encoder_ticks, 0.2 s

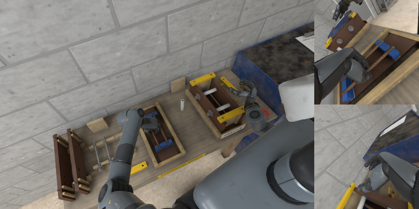R joints -39 32 -7 107 -78 -41 -160, 423 -435 193, 98 3 -21, 3 -100 -1, 61, tips 17 8 124, 27 85 125, 6 86 124, -13 40 66. L joints 34 25 -45 76 77 -69 -75, 524 49 42, 4 -1 -100, 28 96 0, 7, tips 17 -32 124, 24 -56 125, 6 -55 125, -13 -52 121. Torso joints 824. Base. Camera 99 185 931, 52 -23 -82, -53 -84 -10
1609,2415,1973,3270,1159,1584,233,61,17,8,124,27,85,125,6,86,124,-13,40,66,2437,2338,1532,2909,2921,1258,1196,7,17,-32,124,24,-56,125,6,-55,125,-13,-52,121,824,0,0,2048

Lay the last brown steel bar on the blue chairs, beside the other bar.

1609,2415,1973,3270,1159,1584,233,61,17,7,124,27,85,125,6,86,124,-13,40,67,2436,2340,1533,2915,2921,1256,1199,13,17,-28,124,25,-61,125,6,-60,125,-14,-58,121,824,0,0,2048
